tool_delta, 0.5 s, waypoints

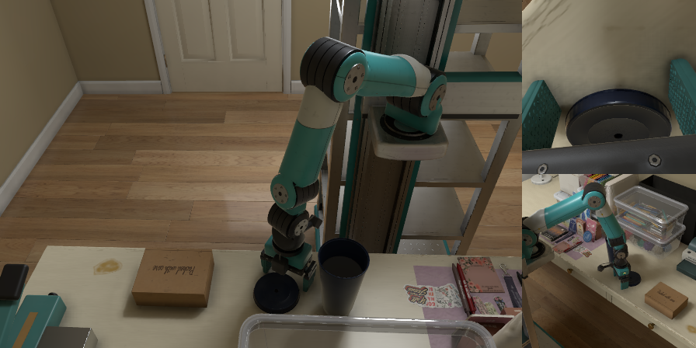R 31 859 624, 0 100 0, 86 0 -51, 94. Camera 871, -2 66 75, 100 4 0

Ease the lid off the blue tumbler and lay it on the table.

R508500475499490496500
